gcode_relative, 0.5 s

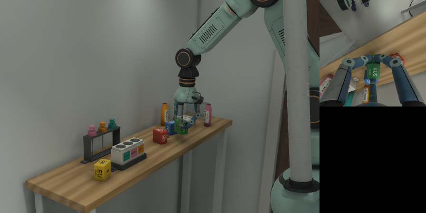R 401 96 74, 0 0 -100, 71 70 0, 38, tips 0 -12 146, 10 6 147, -49 29 148. Camera -473 1055 480, 70 -66 -25, -68 -73 3

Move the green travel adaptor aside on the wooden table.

G91 G1 X-3.1 Y0.9 Z-28.5 A0.6 B0.3 C-0.1 S22.9
